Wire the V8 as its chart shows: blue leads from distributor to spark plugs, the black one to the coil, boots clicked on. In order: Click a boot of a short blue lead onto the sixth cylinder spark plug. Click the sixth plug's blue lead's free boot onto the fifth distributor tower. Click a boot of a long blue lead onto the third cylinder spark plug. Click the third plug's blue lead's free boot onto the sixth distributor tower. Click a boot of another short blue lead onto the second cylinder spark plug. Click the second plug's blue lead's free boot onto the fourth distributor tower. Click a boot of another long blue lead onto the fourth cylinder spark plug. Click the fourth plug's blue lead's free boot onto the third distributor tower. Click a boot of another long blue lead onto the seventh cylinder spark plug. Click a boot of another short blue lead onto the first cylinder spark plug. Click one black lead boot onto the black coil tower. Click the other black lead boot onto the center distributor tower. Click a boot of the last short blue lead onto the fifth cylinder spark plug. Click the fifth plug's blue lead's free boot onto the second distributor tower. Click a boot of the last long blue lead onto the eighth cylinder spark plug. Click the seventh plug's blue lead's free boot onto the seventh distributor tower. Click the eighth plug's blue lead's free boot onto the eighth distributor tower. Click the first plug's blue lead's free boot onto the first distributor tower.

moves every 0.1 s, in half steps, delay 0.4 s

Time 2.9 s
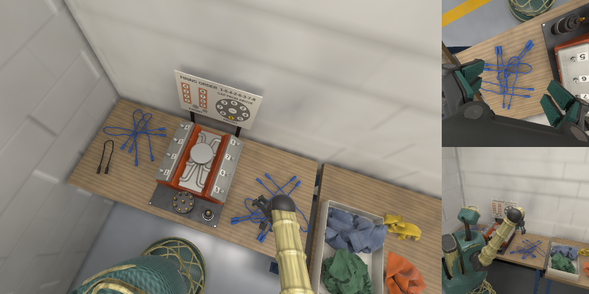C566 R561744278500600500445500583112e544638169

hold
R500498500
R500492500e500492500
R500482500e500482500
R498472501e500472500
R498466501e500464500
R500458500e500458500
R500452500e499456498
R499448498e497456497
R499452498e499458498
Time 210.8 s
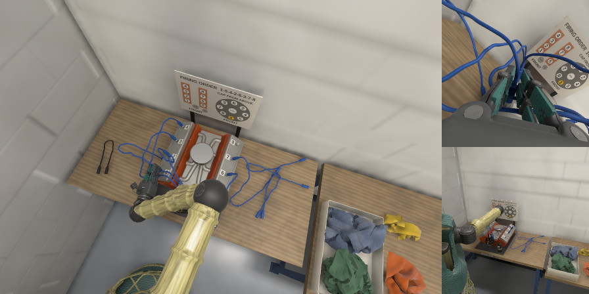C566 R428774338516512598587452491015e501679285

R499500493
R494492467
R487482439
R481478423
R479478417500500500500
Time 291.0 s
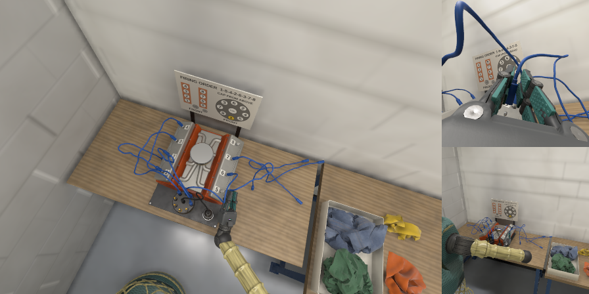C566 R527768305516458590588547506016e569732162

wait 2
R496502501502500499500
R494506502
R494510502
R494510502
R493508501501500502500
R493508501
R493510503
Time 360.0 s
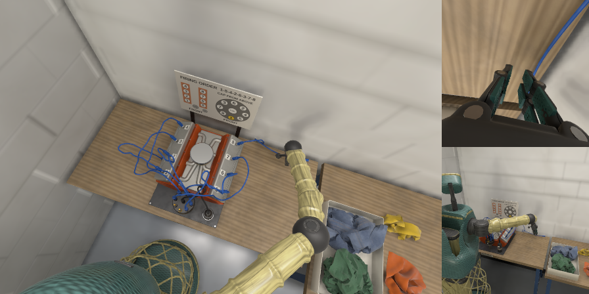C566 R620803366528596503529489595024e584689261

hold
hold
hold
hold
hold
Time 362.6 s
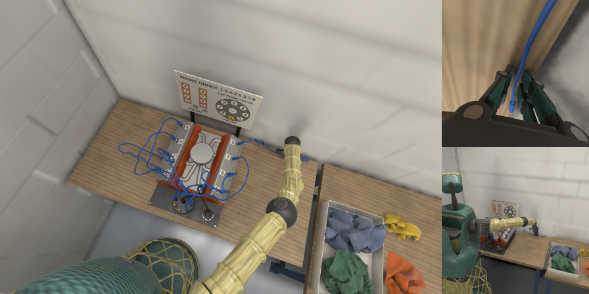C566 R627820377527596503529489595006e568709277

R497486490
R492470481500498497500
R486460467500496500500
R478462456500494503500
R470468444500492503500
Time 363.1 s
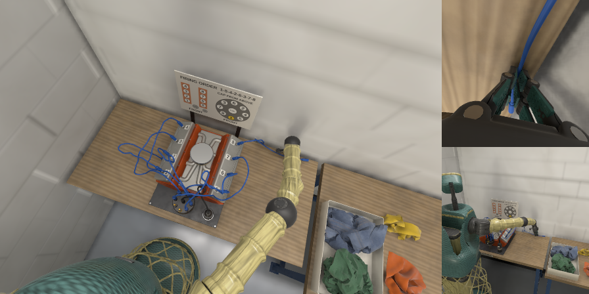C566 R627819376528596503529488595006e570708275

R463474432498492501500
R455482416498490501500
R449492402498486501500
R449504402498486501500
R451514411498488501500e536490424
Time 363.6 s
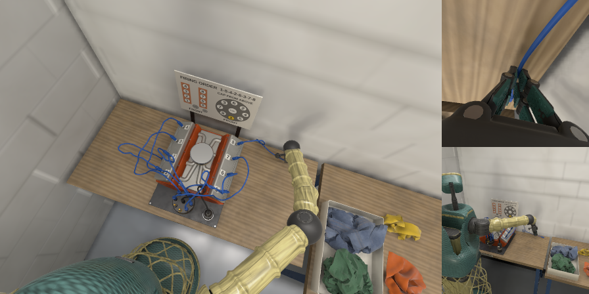C566 R621811365529596505524488596006e582695263

R456526423498490501500e526500440
R464534434500492503500e519506454
R475536450498494501500
R484534464498496501500
R490520485
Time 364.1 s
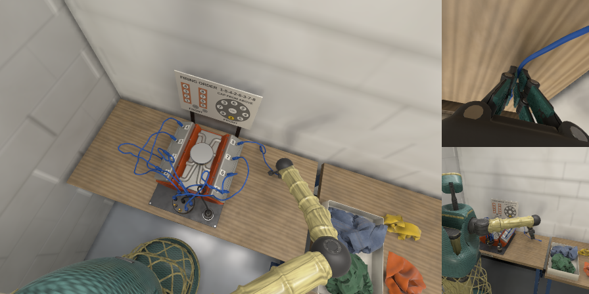C566 R609811341528596508513488598006e595685241

hold
R497498500
hold
hold
hold
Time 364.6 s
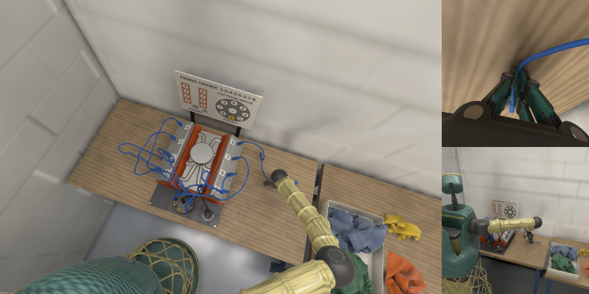C566 R604819332527596509509488599006e598687234

hold
hold
hold
R498498501500500500518
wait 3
R495486497
R487462497
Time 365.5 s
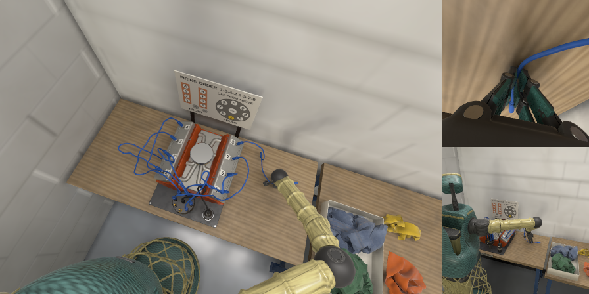C566 R604819332527596509509488599017e598687234

R483438498500498500500
R483426495497496503500
R498422494492492506500
R519426495489486512500
R539434494487484516500
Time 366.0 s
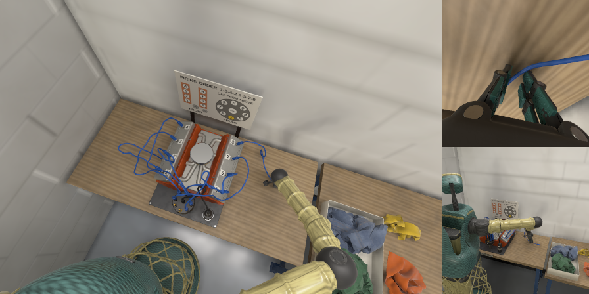C566 R602814331527596509509488599024e599683231

R556444496486486521500
R567462497489488522500e506506488
R575486501494490521500
R570516500497490515500
R554540500498488510500
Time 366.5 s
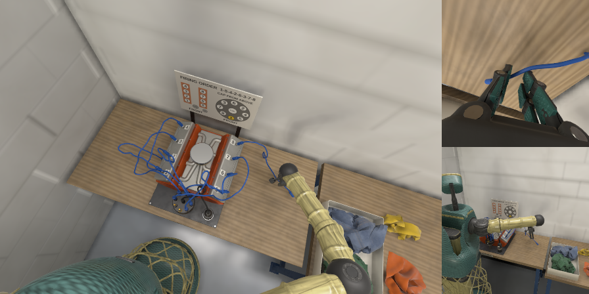C566 R606794330516599504499497600024e601676224

R534550501499490506500
R514552499500494503500
R502538499
R497516500
hold
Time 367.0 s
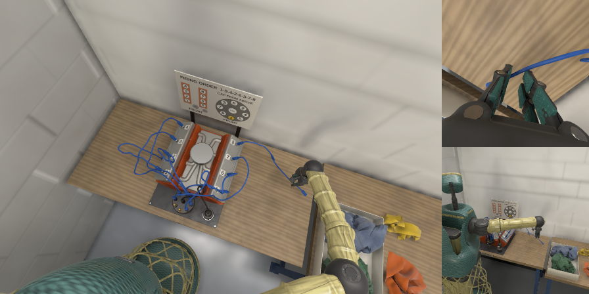C566 R623795330501600500490500599024e601680226

hold
hold
hold
hold
R502476499498504501500
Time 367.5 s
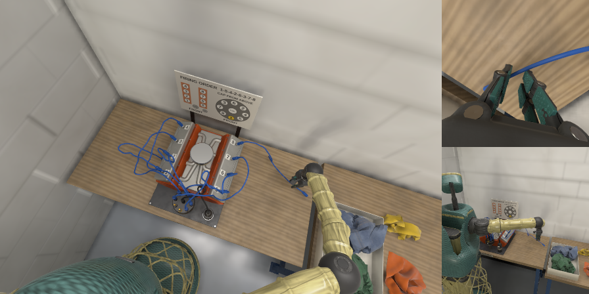C566 R625804330499600499487500599024e600685229

R505452496497508503500
R515440493493514508500
R527442489490520513500
R541450484487528516500
R553462480485534517500
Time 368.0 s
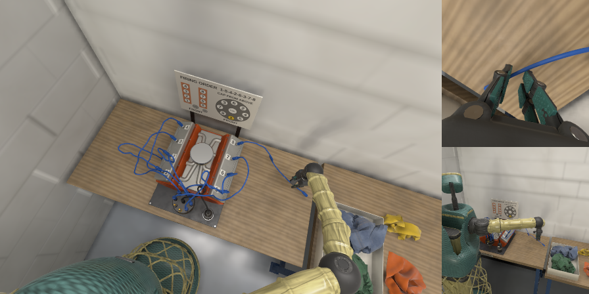C566 R625800330499600499489501599024e600682228

R561480474485534517500
R559502468487534516500
R541528472489530512500
R521546478489526509500
R501550486493516503500
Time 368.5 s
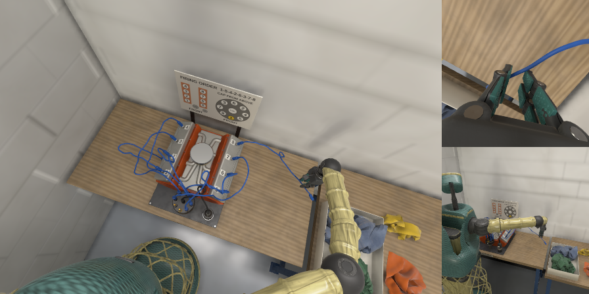C566 R634788326487599492510510599024e600681229

R489544493
R489522496
R495504497500500500500
hold
R496498501
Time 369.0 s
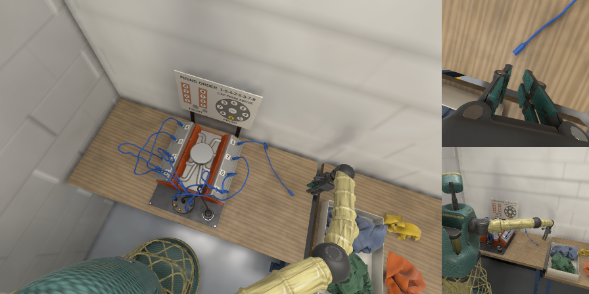C566 R643797319473595487533522592024e596691237

hold
R497498500
hold
R496498498
hold
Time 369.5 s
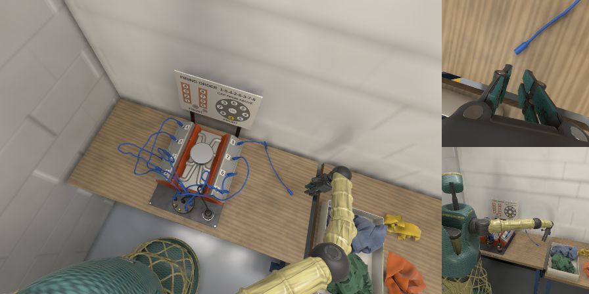C566 R643799319473595487533522592024e596691236

hold
R500500500
hold
R500490500500502497500
R500470503501508494500
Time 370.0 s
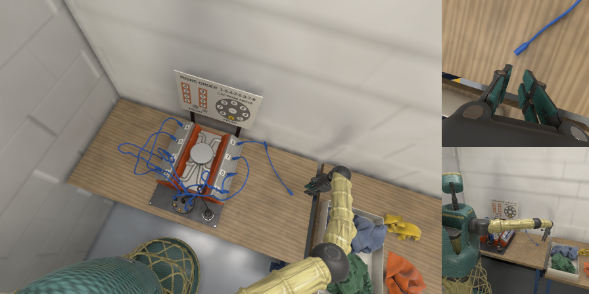C566 R642799319473596487533522592024e597691236

R494456505501512492500
R487456506501516492500
R477464506501520489500
R469470507500524487500
R456474510501528489500
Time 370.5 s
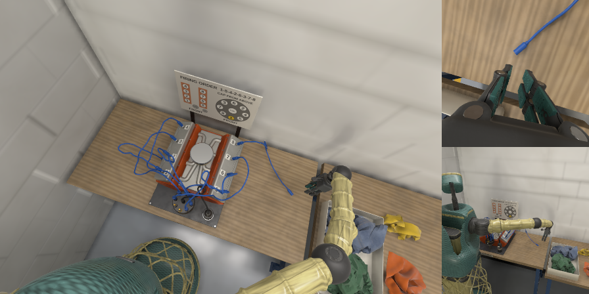C566 R643797319475596488535521591024e597689235

R441480509501532492500
R431492510501532492500
R429508511502530490500
R435522512504528489500
R448530509503526487500
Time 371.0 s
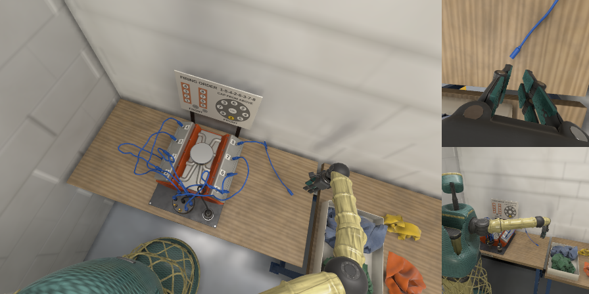C566 R637788321483598493555516582024e601680225

R464538503501522486500
R478546502503520487500
R490550500502516490500
R499550498
R500536500
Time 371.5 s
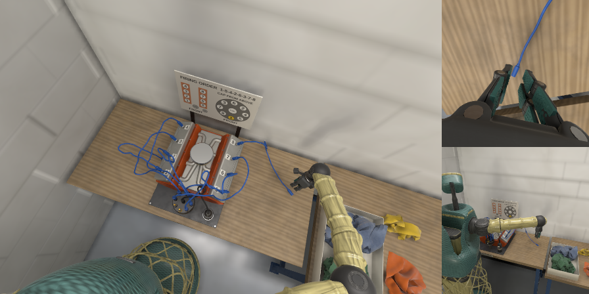C566 R619792324494600498578506562024e602676222

R499516498
hold
hold
hold
R501518504500500500506
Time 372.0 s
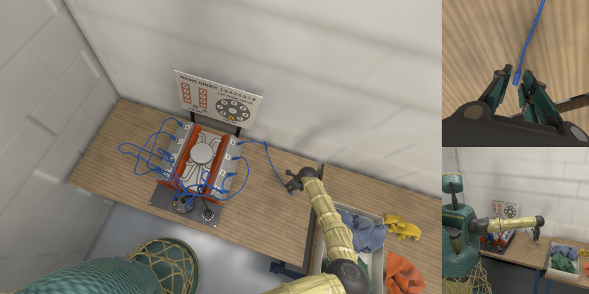C566 R617804324500600499584501555024e601679225

R508538507500498500500
R509552508
R506552508500498500500
R503546503e493534516
R498534501e495526509
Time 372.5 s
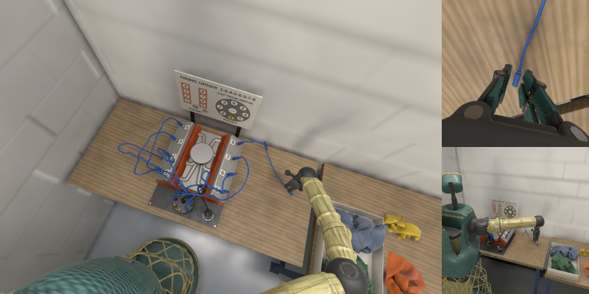C566 R617806325500600499583500555030e600681228

R499524498
R500514500
R497508500
R497504500
hold
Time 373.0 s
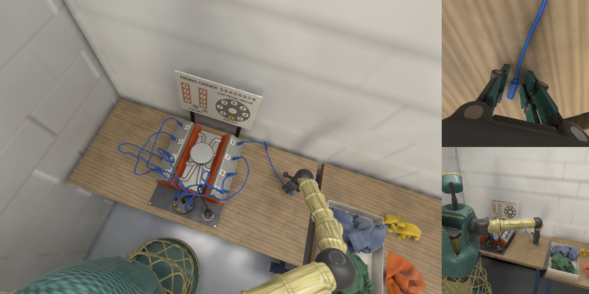C566 R618818326499600499583501556030e598688232

hold
R500500500502500499470
hold
hold
hold
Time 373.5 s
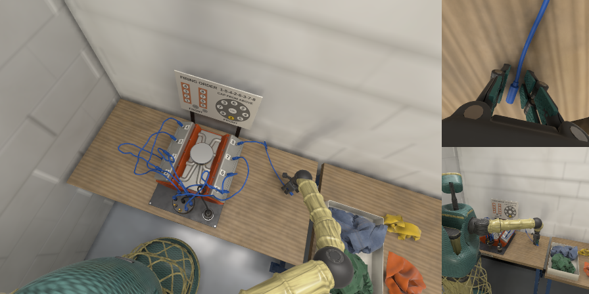C566 R619821326500600499583501556030e598689233

hold
hold
hold
hold
R497472500
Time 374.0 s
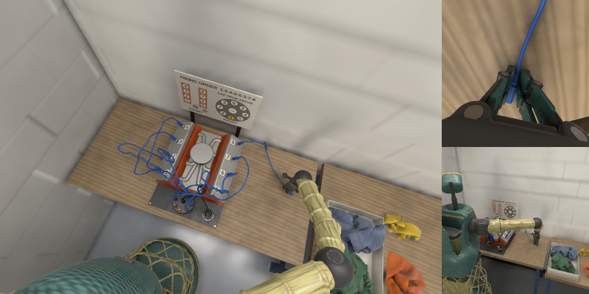C566 R619821326500600500583500556015e598689233

R496444501
R494422505501502502500
R485414510504504502500
R472404525508506504500
R458400537512508506500
R447396546516510507500
R439396552518512506500
